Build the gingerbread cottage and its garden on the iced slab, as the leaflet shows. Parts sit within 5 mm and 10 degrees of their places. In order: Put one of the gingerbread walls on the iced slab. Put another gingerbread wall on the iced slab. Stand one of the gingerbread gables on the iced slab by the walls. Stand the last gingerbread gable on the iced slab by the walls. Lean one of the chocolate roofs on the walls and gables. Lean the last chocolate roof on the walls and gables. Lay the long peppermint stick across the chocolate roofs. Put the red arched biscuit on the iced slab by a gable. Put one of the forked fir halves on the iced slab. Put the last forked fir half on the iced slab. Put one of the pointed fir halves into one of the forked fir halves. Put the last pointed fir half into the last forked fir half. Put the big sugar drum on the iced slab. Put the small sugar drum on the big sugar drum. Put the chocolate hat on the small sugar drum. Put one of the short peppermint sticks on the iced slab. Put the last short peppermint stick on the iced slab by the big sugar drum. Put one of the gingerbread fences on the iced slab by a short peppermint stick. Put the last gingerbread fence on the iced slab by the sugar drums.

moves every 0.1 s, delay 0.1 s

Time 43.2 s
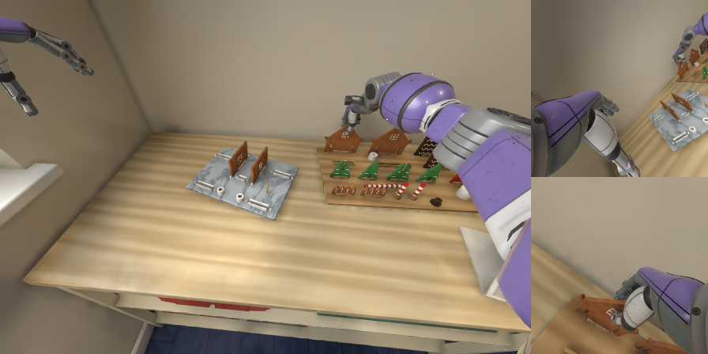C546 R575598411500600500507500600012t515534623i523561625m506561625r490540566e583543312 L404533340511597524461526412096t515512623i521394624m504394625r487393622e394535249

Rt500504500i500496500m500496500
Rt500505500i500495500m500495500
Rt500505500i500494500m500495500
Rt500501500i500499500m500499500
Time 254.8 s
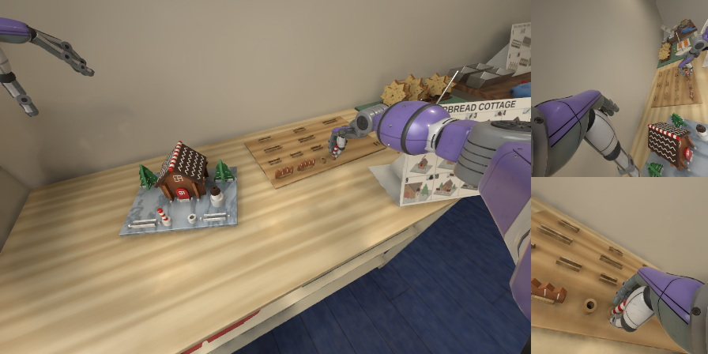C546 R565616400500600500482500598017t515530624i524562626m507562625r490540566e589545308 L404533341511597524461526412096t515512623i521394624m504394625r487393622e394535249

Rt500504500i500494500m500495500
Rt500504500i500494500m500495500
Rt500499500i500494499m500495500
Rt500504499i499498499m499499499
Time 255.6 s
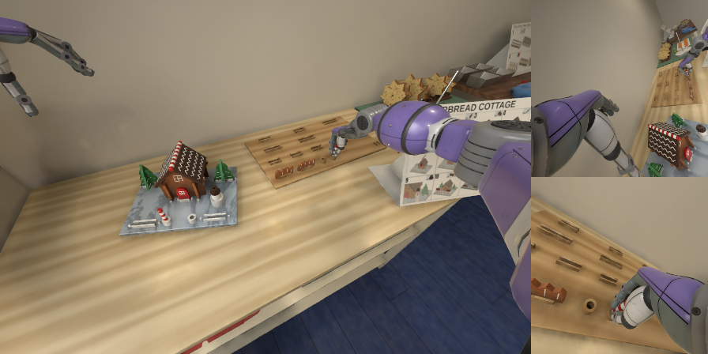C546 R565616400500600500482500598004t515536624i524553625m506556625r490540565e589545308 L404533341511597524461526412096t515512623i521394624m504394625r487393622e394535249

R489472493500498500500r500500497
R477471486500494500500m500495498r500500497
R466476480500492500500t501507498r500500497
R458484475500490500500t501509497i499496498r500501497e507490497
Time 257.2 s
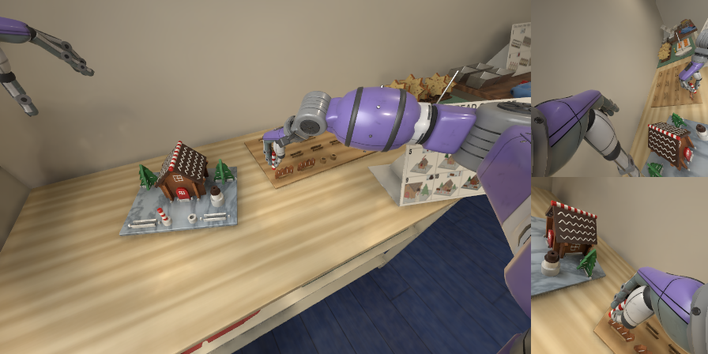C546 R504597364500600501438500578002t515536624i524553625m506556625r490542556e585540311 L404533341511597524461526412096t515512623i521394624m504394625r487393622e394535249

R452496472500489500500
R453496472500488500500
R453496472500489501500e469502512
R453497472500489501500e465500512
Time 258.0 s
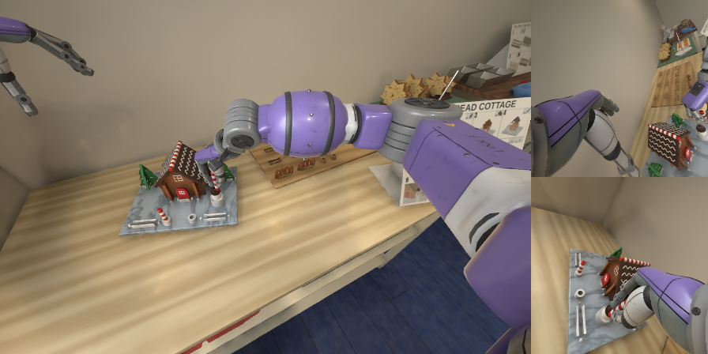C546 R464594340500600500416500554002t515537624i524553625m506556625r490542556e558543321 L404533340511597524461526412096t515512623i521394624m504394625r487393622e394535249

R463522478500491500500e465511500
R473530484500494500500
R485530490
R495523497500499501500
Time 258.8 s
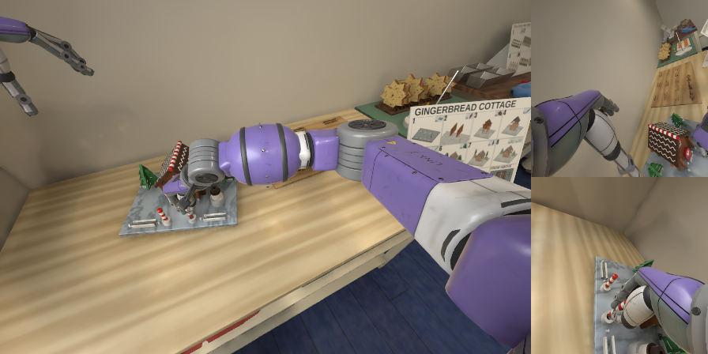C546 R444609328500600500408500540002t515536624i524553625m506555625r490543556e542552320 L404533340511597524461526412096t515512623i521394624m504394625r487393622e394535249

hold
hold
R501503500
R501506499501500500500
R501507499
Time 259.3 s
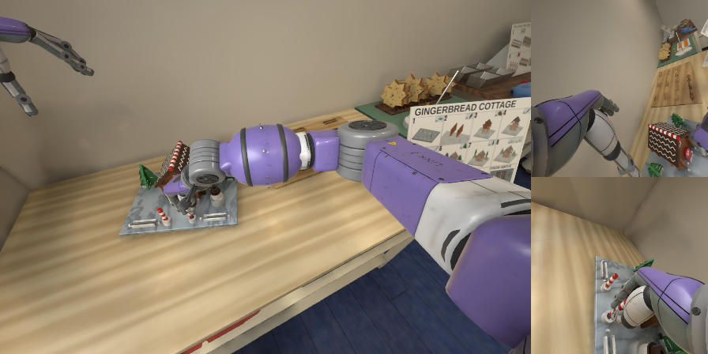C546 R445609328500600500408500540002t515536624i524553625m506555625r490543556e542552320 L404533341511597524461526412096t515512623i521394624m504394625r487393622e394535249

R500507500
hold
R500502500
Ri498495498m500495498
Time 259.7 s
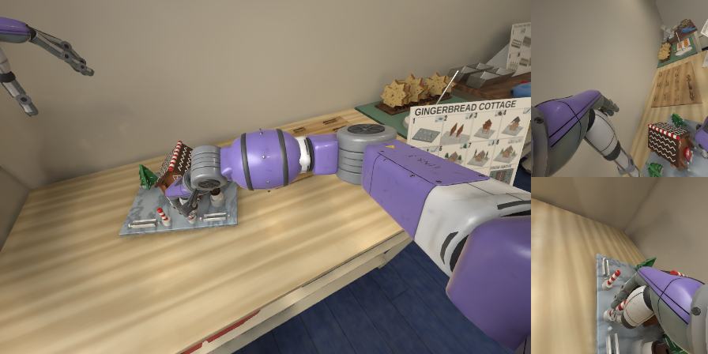C546 R445612328500600501408499540002t515536624i524553625m506555625r490543556e542554320 L404533340511597524461526412096t515512623i521394624m504394625r487393622e394535249

hold
hold
R500503500
R500506500
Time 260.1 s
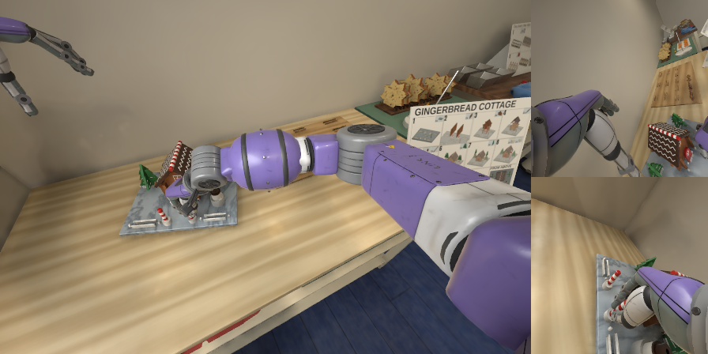C546 R445612327500600501408499540002t515536624i523553625m506555625r490543556e542554320 L404533340511597524461526412096t515512623i521394624m504394625r487393622e394535249

R500507500
R500506500t501508498i499496499m500496498
Rt500503499i500499499m500499499
Rt500499500i500501500m500501500
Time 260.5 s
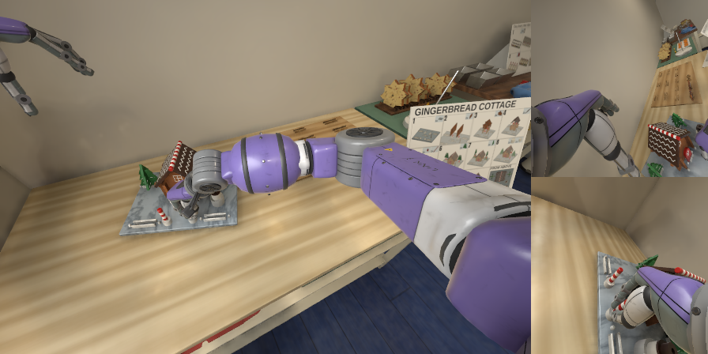C546 R445615327500600501408499540003t515536624i523553626m506555625r490543556e542555319 L404533340511597524461526412096t515512623i521394624m504394625r487393622e394535249

Rt500499500i500501500m500501500
Rt500498500i500502500m500502500
R500500500t500498500i500502500m500502500
Rt500494500i500508500m500506500r500499502
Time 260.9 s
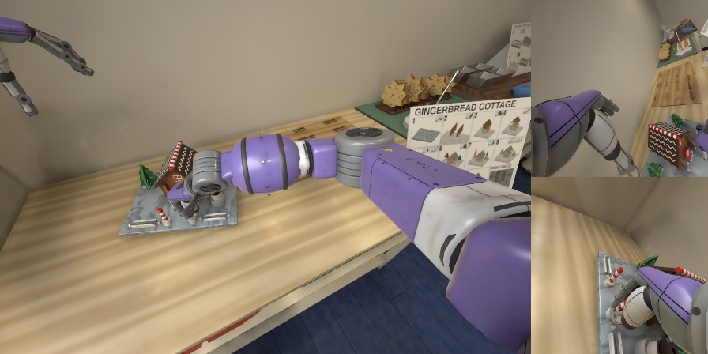C546 R445615327500600501408499540007t515534624i524555625m506558625r490543556e542555319 L404533340511597524461526412096t515512623i521394624m504394625r487393622e394535249

Rt500493500i500511500m500508500r500499505
Rt500495500i500509500r500499505
Rr500499506
R500498500m501501500r500499505
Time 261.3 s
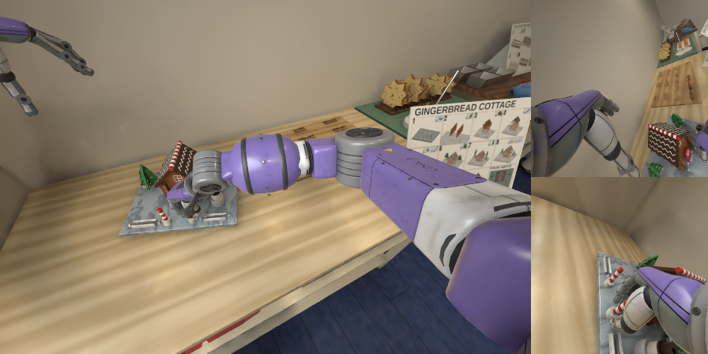C546 R445615327500600501408499540022t515528624i524565625m506565625r490542561e542555319 L404533341511597524461526412096t515512623i521394624m504394625r487393622e394535249

R500491500r500499504
R500481500
R500473500e502483505
R502469502r500500501
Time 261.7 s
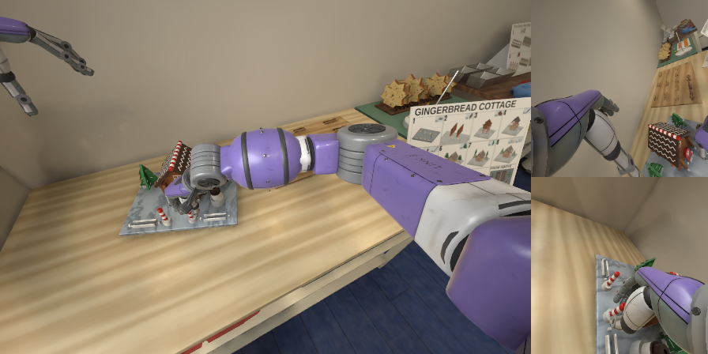C546 R445609327499600501408499540023t515528624i524566625m507566625r490541565e542554320 L404533341511597524461526412096t515512623i521394624m504394625r487393622e394535249

R514472510500504500500m500501500
R528479518499508500500
R538488526499511500500
R541496528500512500500
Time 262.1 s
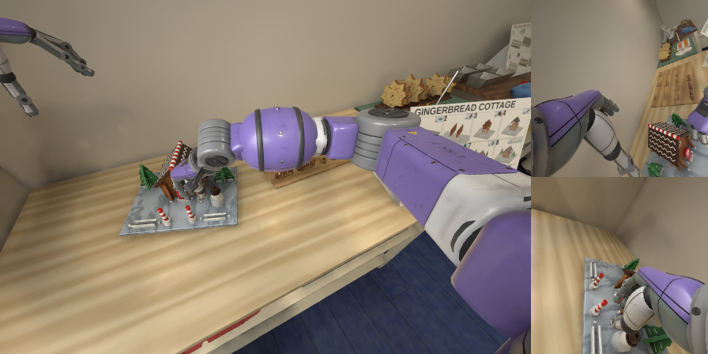C546 R451600331499600501411499545023t515528624i524566625m507566625r490541566e548547322 L404533341511597524461526412096t515512623i521394624m504394625r487393622e394535249

R543499529500512500500e535493496
R544500530500512499500
R543499530500512499500
R543500529500513500500
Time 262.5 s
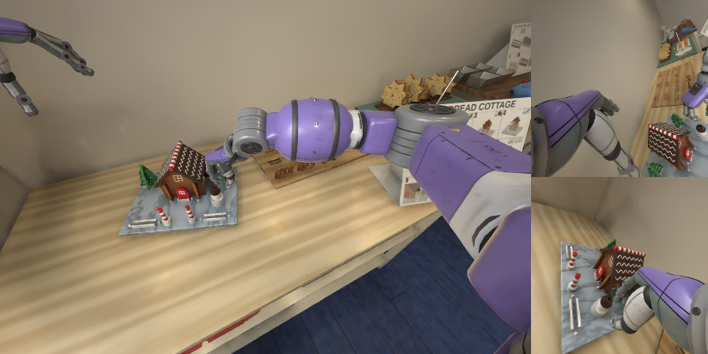C546 R471598345500600501421499562024t515528624i524566625m507567625r490541566e563545320 L404533341511597524461526412096t515512623i521394624m504394625r487393622e394535249

R543500529500513500500
R544500530500513500500e526493491
R543500529499512499500
R542499529500512499500
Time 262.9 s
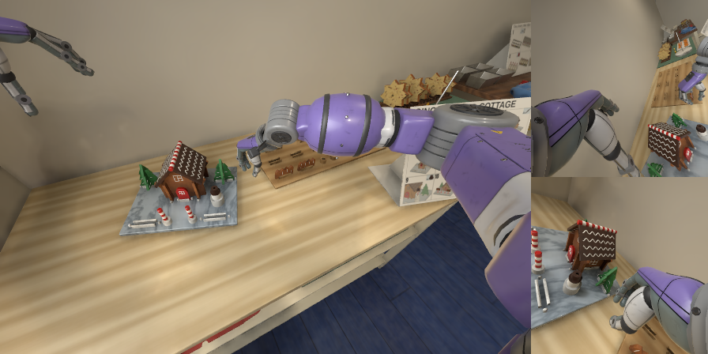C546 R489598358499600500434499575024t515528624i524566625m507567625r490541566e576543316 L404533341511597524461526412096t515512623i521394624m504394625r487393622e394535249

R543499530500513500500
R542500529500512500500
R540503527500511500500
R536507524500511500500
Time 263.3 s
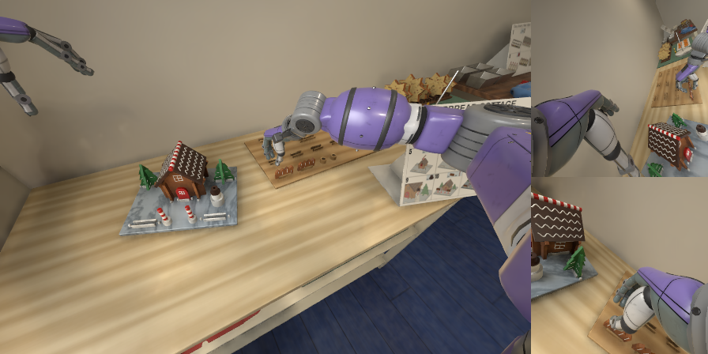C546 R507598370500600500448500586024t515528624i524566625m507567625r490541566e584541312 L404533340511597524461526412096t515512623i521394624m504394625r487393622e394535249

R522512515500507500500
R510515507e500501500
R501511501
hold
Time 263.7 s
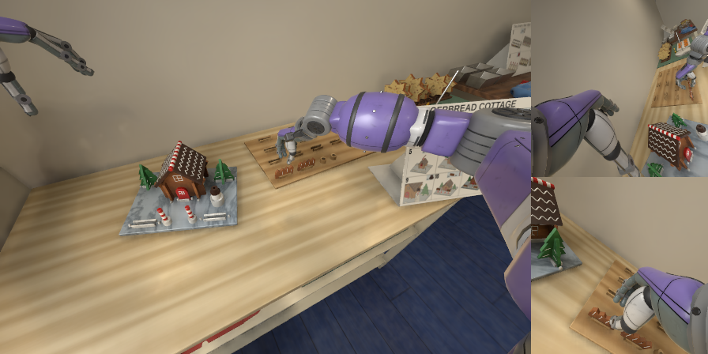C546 R515603375499600499456500590024t515528624i524566625m507567625r490541566e586542310 L404533340511597524461526412096t515512623i521394624m504394625r487393622e394535249

hold
R500500500
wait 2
R500508500500501499500
R500517500
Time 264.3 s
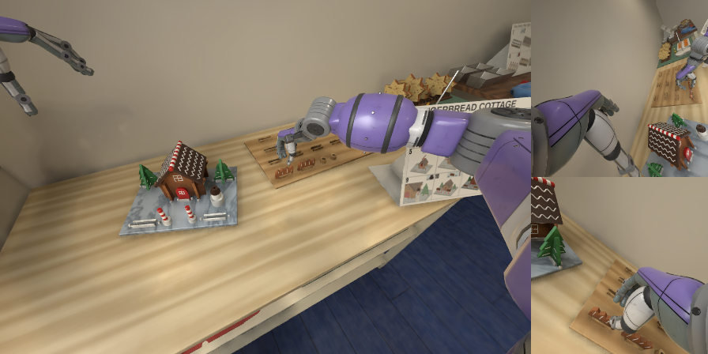C546 R515604376500600500456500590024t515528624i524566625m507567625r490541566e586542311 L404533340511597524461526412096t515512623i521394624m504394625r487393622e394535249

R500524500
R499525500t500502500i500497500m500497500
R499522500i500498500m500499500
R500516500t501507499i500496499m500497499r500500498
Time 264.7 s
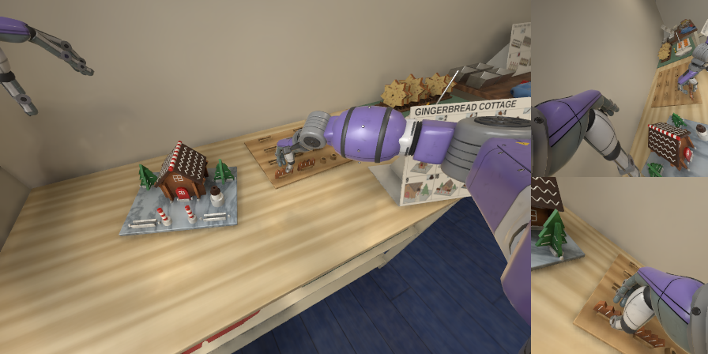C546 R515612376501600500456501590023t515528624i524565625m507566625r490541566e585545311 L404533340511597524461526412096t515512623i521394624m504394625r487393622e394535249

R501508500t500499500i500499500m499500500r500499500
Rt500503499i500498499m500498499r500500499
Rt500498501i500501501m500499501r500500501
Rt500502500i500499500m500499500
Rt500499501
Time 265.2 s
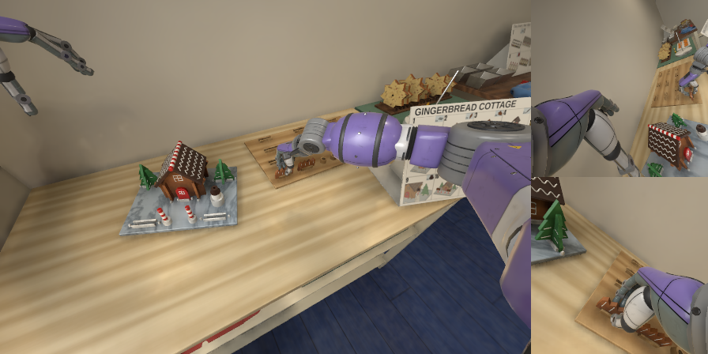C546 R515616376501600500456500590017t515531624i524563625m506564625r490540566e584547311 L404533340511597524461526412096t515512623i521394624m504394625r487393622e394535249

Rt500504500i500495500m500495500
Rm500496500
Rt500505500i500495500m500496500
Rt500504500i500494500m500495500
Rt500504500i500495500
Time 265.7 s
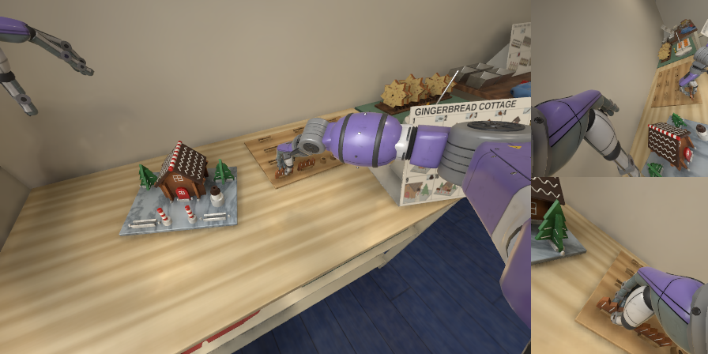C546 R515616376501600500456500590009t515535624i524558626m506559625r490540566e584547311 L404533340511597524461526412096t515512623i521394624m504394625r487393622e394535249

Rt500499500i500499500m500495500
Rt500502499i499497499m500500499
Rt500507498i499496499m500498499r500500499
Rt501512496i499494498m500497498r500500497
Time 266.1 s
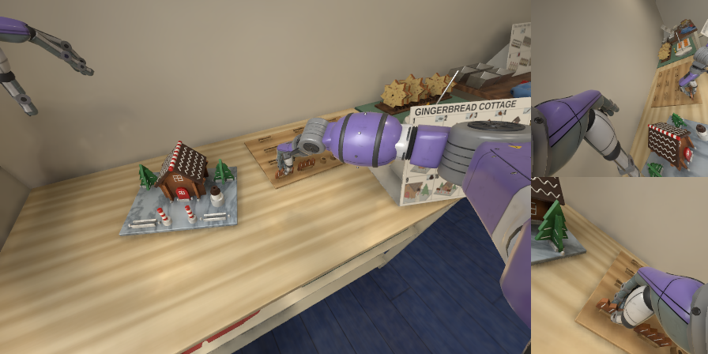C546 R515616376501600500456500590006t515534625i524556626m506556625r490540566e584547311 L404533340511597524461526412096t515512623i521394624m504394625r487393622e394535249

Rt501513496i499493497m500496498
R499499500m499495498r500500497
R499490499r500500497
R496479498
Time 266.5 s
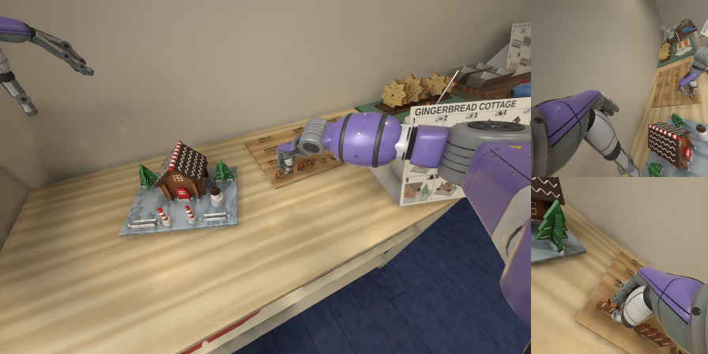C546 R515616376501600500456500590003t515537624i524555626m507556625r490540563e584547311 L404533340511597524461526412096t515512623i521394624m504394625r487393622e394535249

R482475491500502500500i498493498r500500497
R466476484500503500500e487495509
R456480479500504500500r500501497e479497512
R454482478500504500500e474500513
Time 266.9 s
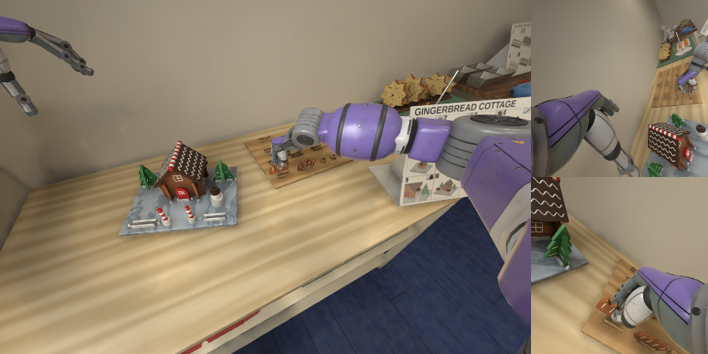C546 R507607372500600500458500591003t515537624i524555626m506556625r490540559e582545313 L404533340511597524461526412096t515512623i521394624m504394625r487393622e394535249

R453483477500504500500e469501514
R453484476500504500500r500501498e465501514
R452483476500505500500e461500513
R453484477500505500500e458500511
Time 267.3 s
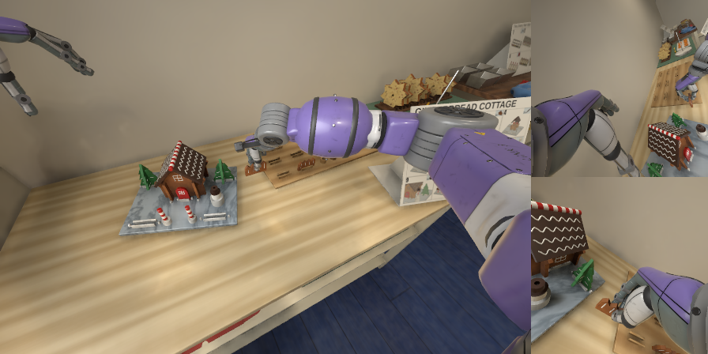C546 R488599362500600500464500593003t515537624i524555626m506556625r490542557e569545318 L404533340511597524461526412096t515512623i521394624m504394625r487393622e394535249

R451483476500504500500e454499510
R452484477500504500500e453497507
R453484477500504500500
R453483477500504500500
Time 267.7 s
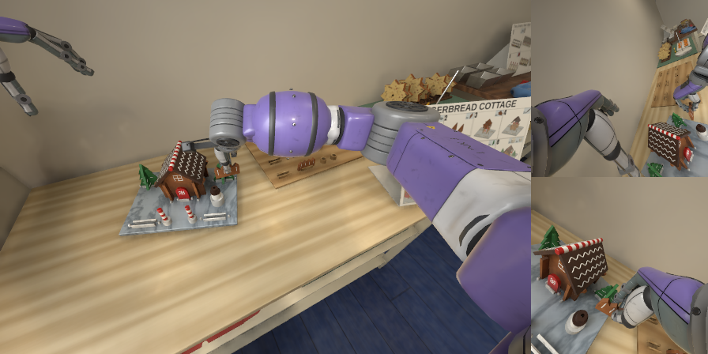C546 R468593352500600500471500596003t515537624i524555626m506556625r490542556e551544322 L404533340511597524461526412096t515512623i521394624m504394625r487393622e394535249

R453484476500504500500
R453483477500504500500e448491495
R453484477500504500500e447490491
R453485477500504500500e448490487
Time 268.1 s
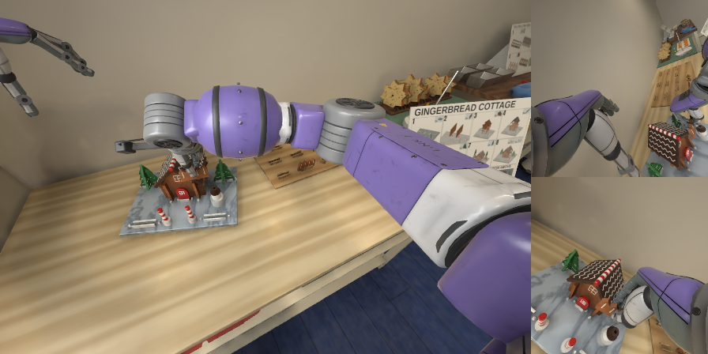C546 R448586342500600500477500597003t515537624i524555626m506556625r490542556e529542321 L404533341511597524461526412096t515512623i521394624m504394625r487393622e394535249

R453489477500504500500e447492482
R453495476500504500500e449492478
R454506477501504500500e451491474
R456519479501504501500e455497471
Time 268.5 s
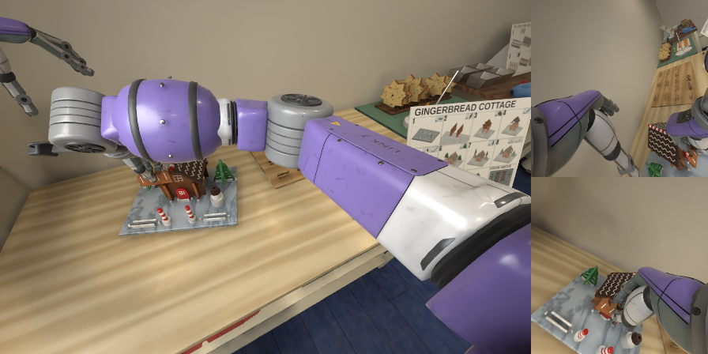C546 R430581333501600499482501598003t515537624i524555626m506556625r490542556e507539314 L404533341511597524461526412096t515512623i521394624m504394625r487393622e394535249

R466533484501503501500e466510473
R477545488500502501500e475522476
R487550493e485528481
R494548498
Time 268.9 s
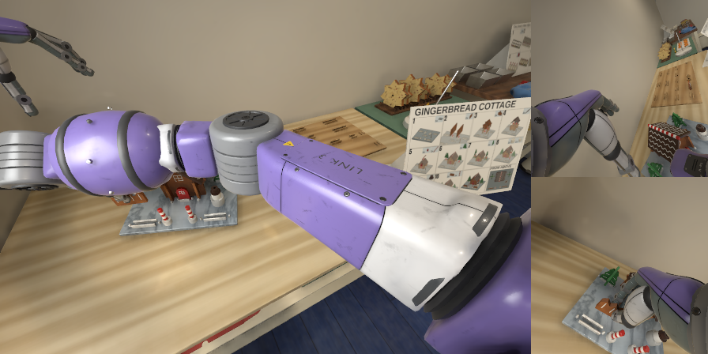C546 R413594325501600500488500599003t515537624i524555626m506556625r490542556e492541302 L404533341511597524461526412096t515512623i521394624m504394625r487393622e394535249

R499540500
R500528500
R501514500
R500505500500500500500
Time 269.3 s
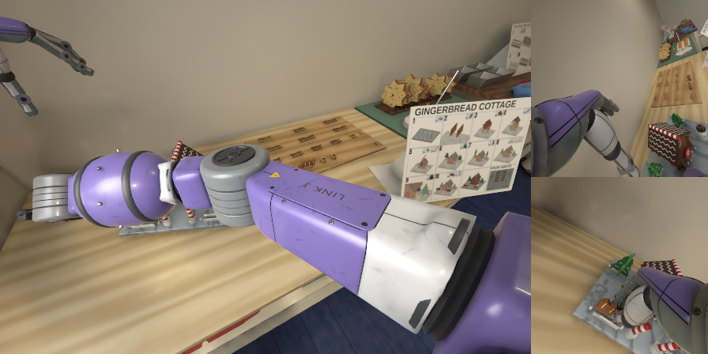C546 R411609324500600500488500599003t515537624i524555626m506556625r490542556e489550297 L404533340511597524461526412096t515512623i521394624m504394625r487393622e394535249

hold
hold
hold
R501501500501502500500
R501501500502504500500
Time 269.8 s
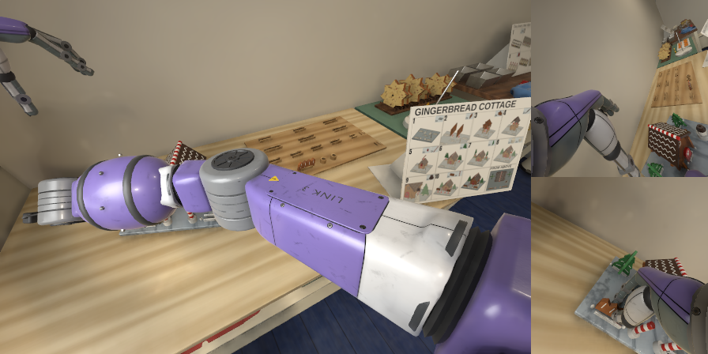C546 R411611324500600500488500599003t515537624i524555626m506556625r490542556e489551296 L404533341511597524461526412096t515512623i521394624m504394625r487393622e394535249

R501501500502504500500
R501501500501503501500
R501504500501502501500t503511497i498493497m500495497r500501500
R500507500
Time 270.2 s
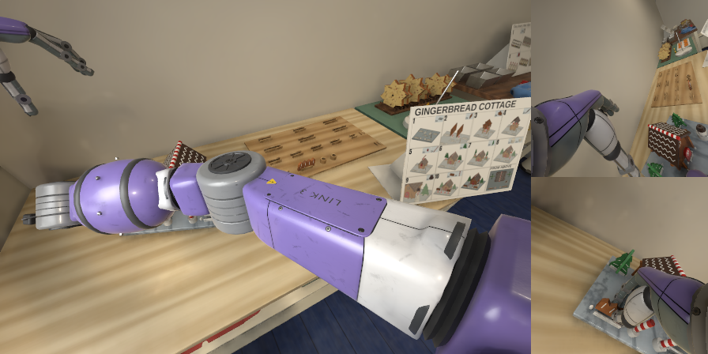C546 R411612324500600502493498600003t515537624i524555626m506556625r490542556e489551295 L404533341511597524461526412096t515512623i521394624m504394625r487393622e394535249

R499509500
R500509500
hold
R500502500
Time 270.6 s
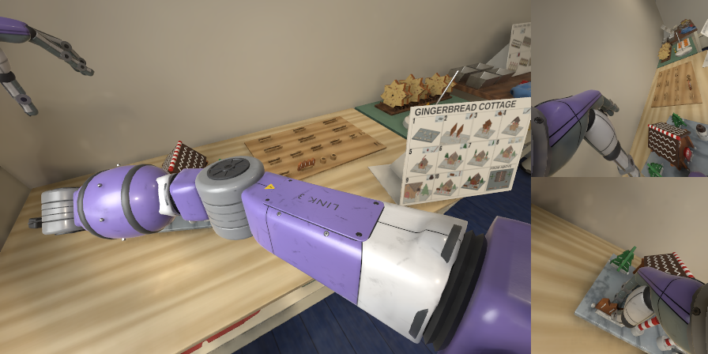C546 R411615324499600503494497600003t515537624i524555626m506556625r490543556e488553294 L404533341511597524461526412096t515512623i521394624m504394625r487393622e394535249

hold
hold
hold
Rt501506498i499496499m500498499
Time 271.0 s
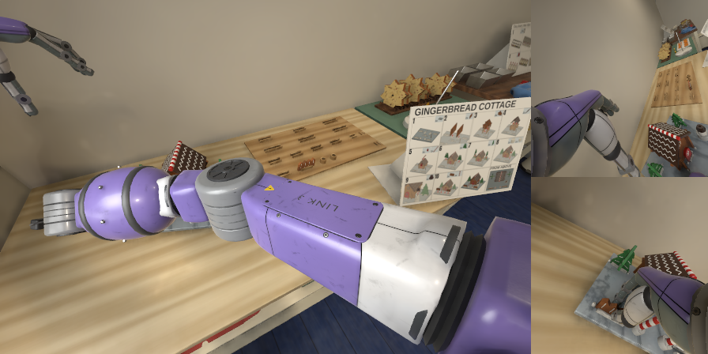C546 R411615324499600503494497600003t515537624i524555626m506556625r490543556e488553294 L404533341511597524461526412096t515512623i521394624m504394625r487393622e394535249

Rt499500500i500499500m500499500
Rt500499500i500501500m500501500
Rt500498500i500502500m500502500
Rt501498500i500503500m500503500
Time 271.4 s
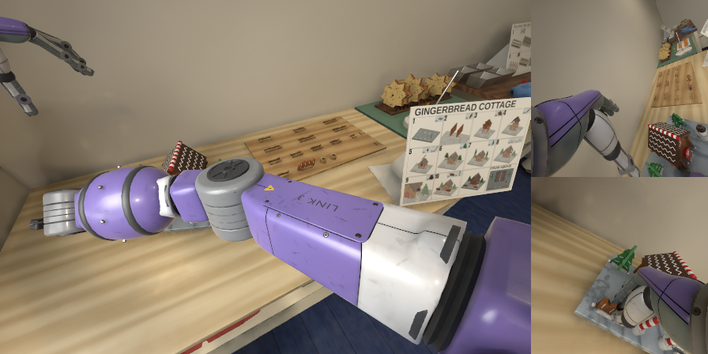C546 R411615324499600503494497600006t515535625i524555626m506556625r490543556e488553294 L404533341511597524461526412096t515512623i521394624m504394625r487393622e394535249

Rt501497500i500503500m500503500
Rt500495500i500507500m500505500r500498504
Rr500499505
Rt500498500r500499505
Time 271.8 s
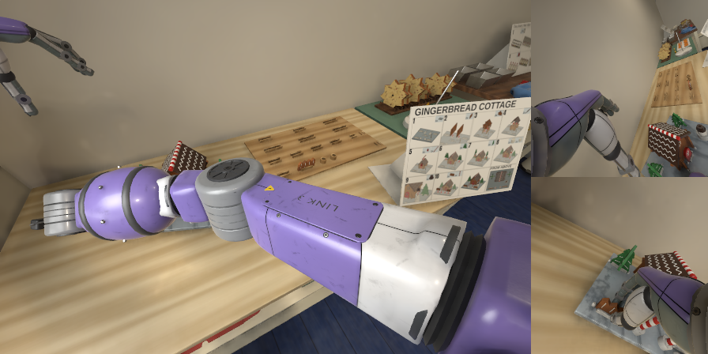C546 R411615324499600503494497600013t515532625i524560626m506560625r490543557e488553294 L404533340511597524461526412096t515512623i521394624m504394625r487393622e394535249

Rr500499505
R500495500m500501501r500499505
R500485500r500499504
R501472501t500497500i500502499m500503500
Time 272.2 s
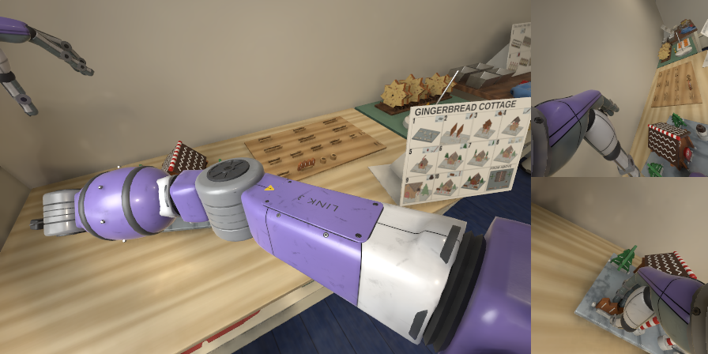C546 R411615324499600503494497600018t515530625i524564626m506563625r490541564e488553294 L404533340511597524461526412096t515512623i521394624m504394625r487393622e394535249

R501460501
R503451502t500498500i500502500e505473515
R507448504
R516451508499499499500
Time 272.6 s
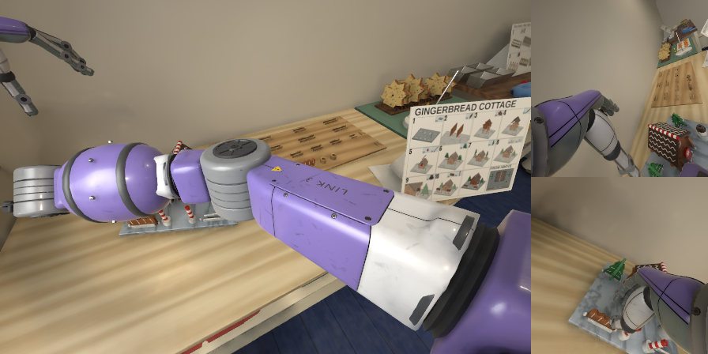C546 R412599324499600503494497600023t515527625i524566625m506566625r490540566e490546299 L404533340511597524461526412096t515512623i521394624m504394625r487393622e394535249

R525458512499498499500e525472526
R534467517499497499500e536474530
R542479520499496499500e544484530
R547490523499495500500
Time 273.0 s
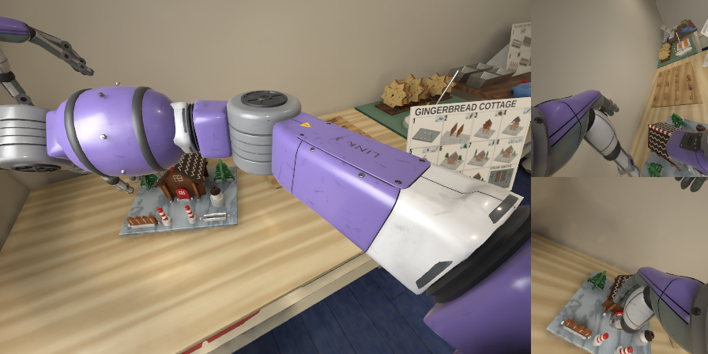C546 R419582328499600503492497600024t515527625i524566626m506566625r490540566e500535310 L404533340511597524461526412096t515512623i521394624m504394625r487393622e394535249

R548500524500495500500
R548507524499496499500
R547510523499496499500
R548512524499496499500
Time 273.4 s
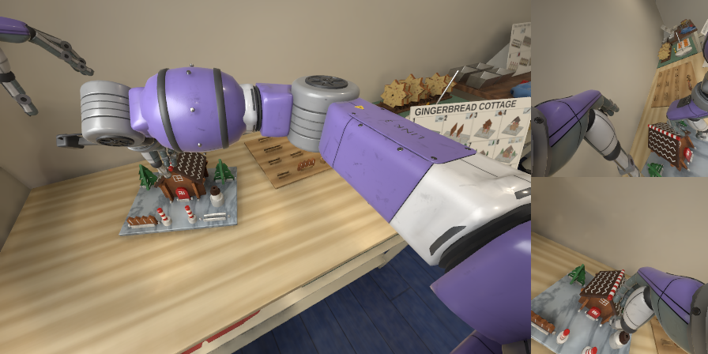C546 R441580339499600502484498599024t515527625i524566626m506566625r490540566e521535320 L404533340511597524461526412096t515512623i521394624m504394625r487393622e394535249

R547512523499496500500
R548512524499496500500
R546511523500495500500
R547511523500495499500e549503496
